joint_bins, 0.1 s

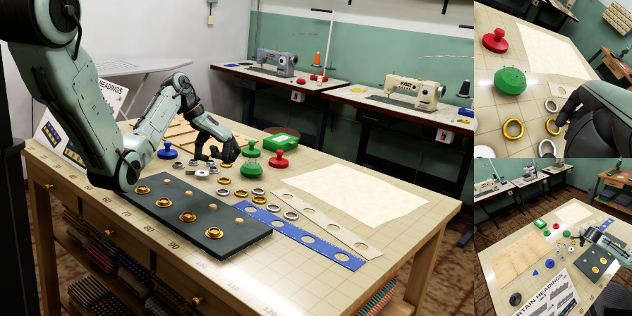R joints -84 24 94 -38 -105 62, 250 552 83, 0 -1 -100, 99 14 0, 27, tips 22 24 129, 22 89 130, 8 52 89, -13 49 79. Torso joints 704. Base. Camera 540 -622 595, -18 91 -37, 97 22 7

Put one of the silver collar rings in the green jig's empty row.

125 138 110 128 134 135 59 128 128 128 128 128 128 128 128 128 128 128 128 128 128 128 128
